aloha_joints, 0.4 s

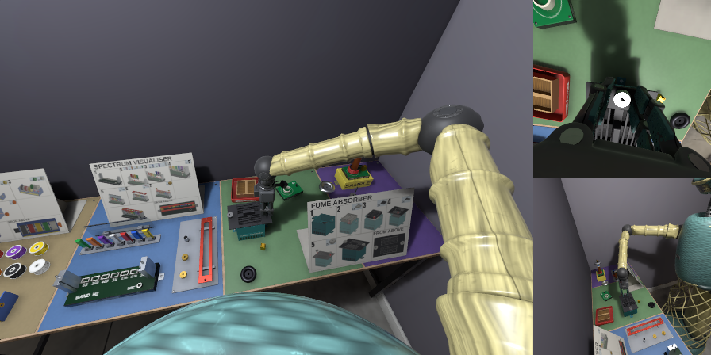R joints 97 19 61 105 -90 -62 -14, 644 60 130, -1 0 -100, -99 -14 1, 36. Torso joints 831. Base. Head 6 46. Camera 130 8 849, 69 7 -72, 10 -99 0
[1.684, 0.329, 1.059, 1.835, -1.579, -1.085, -0.238, 0.32, 0.831, 0.000, 0.000, 0.000, 0.101, 0.800]

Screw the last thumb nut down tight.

[1.685, 0.328, 1.051, 1.834, -1.579, -1.076, -1.078, 0.32, 0.834, 0.000, 0.000, 0.000, 0.103, 0.801]
